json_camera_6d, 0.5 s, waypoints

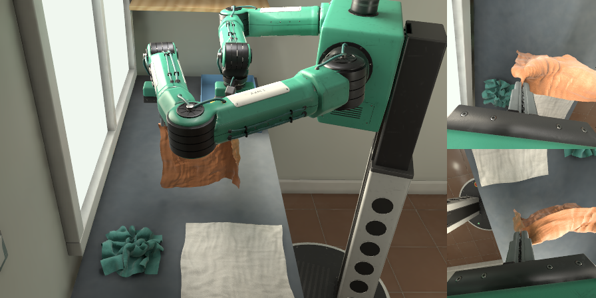R 28 -83 1372, -3 83 56, -100 -1 -4, 2. L -174 -82 1361, -3 84 55, 100 1 5, 2. Base. Camera 1782, 3 -83 -55
{"right": {"position": [0.028, -0.083, 1.372], "rotation": [0.022, 0.557, -0.830, -0.999, -0.013, -0.036], "gripper": 0.002}, "left": {"position": [-0.174, -0.082, 1.361], "rotation": [-0.034, -0.549, 0.835, 0.999, 0.008, 0.046], "gripper": 0.002}, "base": [0.000, 0.000, 0.000]}

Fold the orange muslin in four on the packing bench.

{"right": {"position": [0.026, -0.084, 1.439], "rotation": [0.014, 0.558, -0.830, -0.999, -0.016, -0.028], "gripper": 0.000}, "left": {"position": [-0.177, -0.083, 1.428], "rotation": [-0.034, -0.549, 0.835, 0.999, 0.006, 0.045], "gripper": 0.004}, "base": [0.000, 0.000, 0.000]}
